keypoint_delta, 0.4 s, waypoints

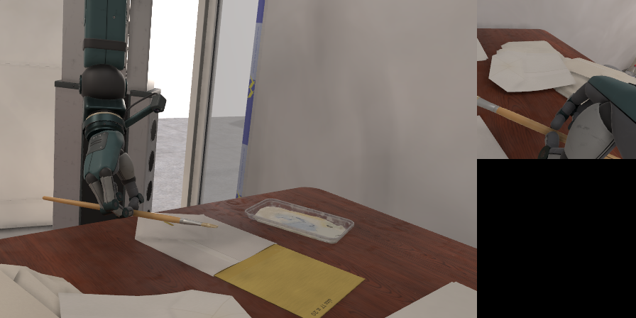R -131 271 668, 48 87 -11, -23 0 -97, 1, tips 18 31 106, 19 51 108, 6 44 66. Camera 1072, 3 24 97, 99 -11 0

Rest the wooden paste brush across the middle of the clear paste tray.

R507495504499500498502500507t499501499i501498498m500500500
